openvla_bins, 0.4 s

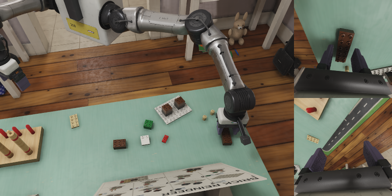R -492 -65 863, 5 62 78, -85 -38 36, 94. L 300 116 867, 5 63 78, -100 1 5, 46. Base. Camera 805, -5 -62 -78

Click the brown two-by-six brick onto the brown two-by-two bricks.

128 128 128 128 128 128 255 129 139 142 128 128 128 126 128 128 128
